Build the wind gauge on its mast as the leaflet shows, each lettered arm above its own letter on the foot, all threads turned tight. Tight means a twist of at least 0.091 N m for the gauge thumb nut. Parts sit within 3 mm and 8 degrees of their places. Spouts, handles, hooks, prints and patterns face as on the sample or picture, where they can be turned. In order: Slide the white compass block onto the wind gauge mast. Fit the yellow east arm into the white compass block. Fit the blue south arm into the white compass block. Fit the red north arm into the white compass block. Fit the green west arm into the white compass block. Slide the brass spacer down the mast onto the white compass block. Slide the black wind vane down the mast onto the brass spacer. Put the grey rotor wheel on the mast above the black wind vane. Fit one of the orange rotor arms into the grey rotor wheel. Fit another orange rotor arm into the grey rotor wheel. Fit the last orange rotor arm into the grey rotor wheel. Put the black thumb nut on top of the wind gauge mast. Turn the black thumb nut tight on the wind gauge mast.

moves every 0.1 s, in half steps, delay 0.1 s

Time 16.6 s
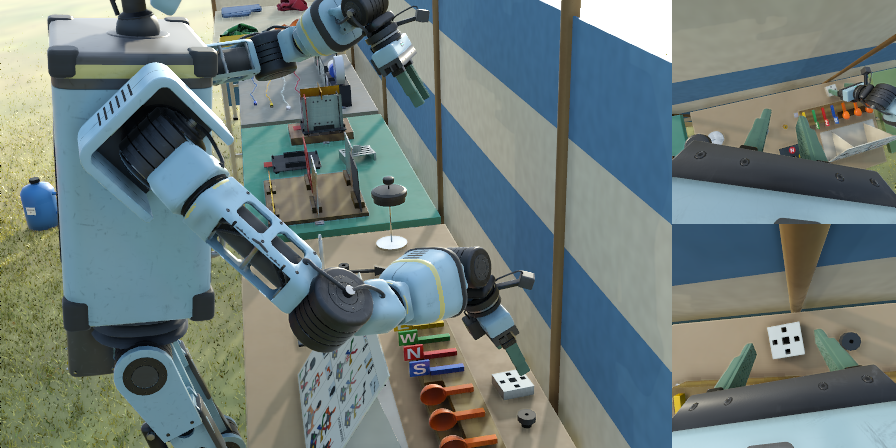C524 R564717574540591509521500402082e486652519 L535619662547587484468500405036e457603718

R500508500
R500500500500500500500
hold
hold
R498510500
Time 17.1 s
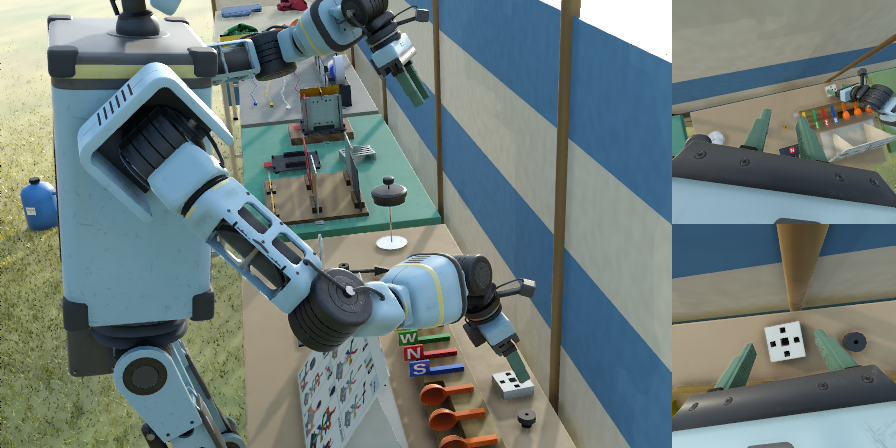C524 R564718574540591508521500402082e486652519 L535619662547587484468500405036e457603718

R496520501500502500490
R495534503
R495542503500502500500
R496540501
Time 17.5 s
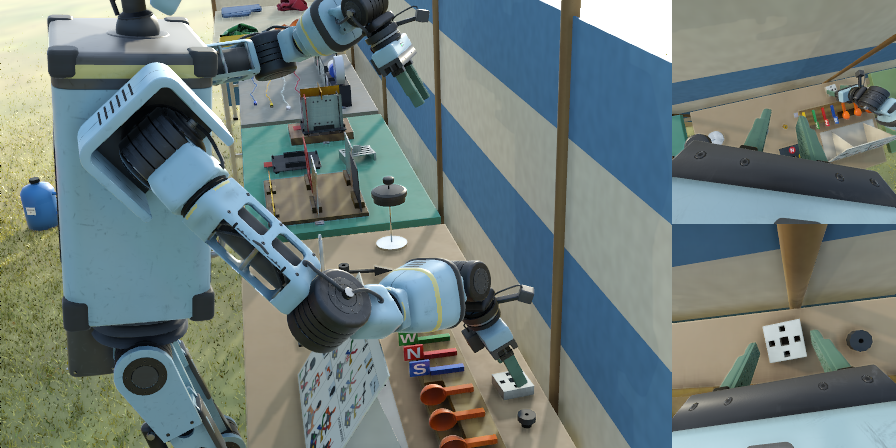C524 R563724575540591508520500402072e485654522 L535619662547587484468500405036e457603718

R498528498
R500514500
hold
hold
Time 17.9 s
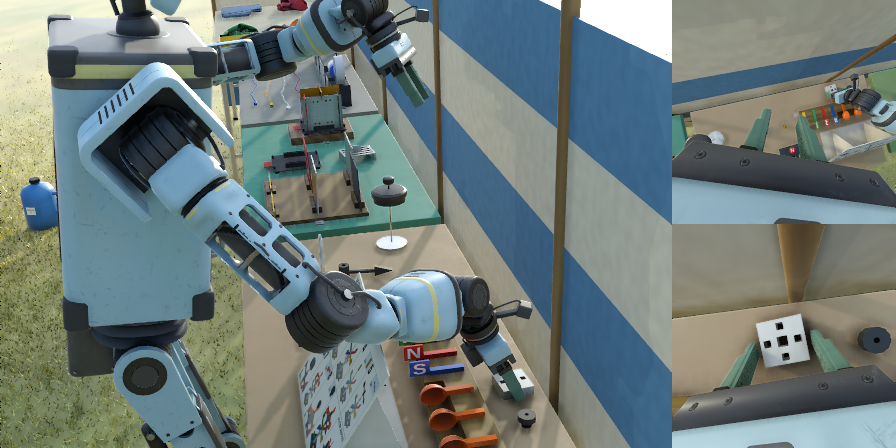C524 R563729575540591508519500402072e484656524 L535619662547587484468500405036e457603718

R500500500500500500480
hold
hold
hold
